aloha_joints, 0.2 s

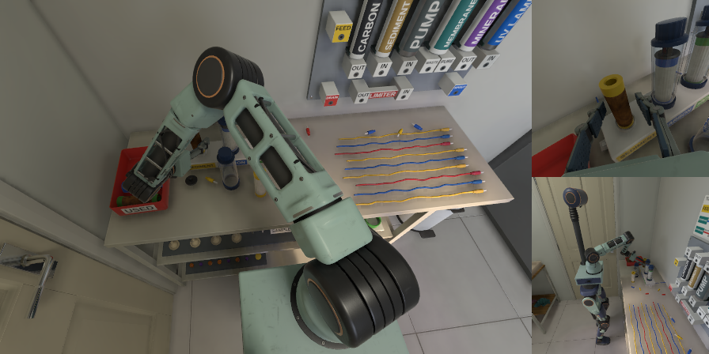R joints -20 72 42 98 -122 90 -35, 574 292 113, 85 -32 -42, -35 -94 1, 65. Torso joints 441. Base. Head -8 57. Camera -10 126 744, 54 -7 -84, -13 -99 0
[-0.347, 1.249, 0.725, 1.711, -2.121, 1.574, -0.612, 0.47, 0.441, 0.000, 0.000, 0.000, -0.131, 0.994]

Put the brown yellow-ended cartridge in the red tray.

[-0.351, 1.251, 0.724, 1.702, -2.120, 1.571, -0.617, 0.36, 0.441, 0.000, 0.000, 0.000, -0.131, 0.994]
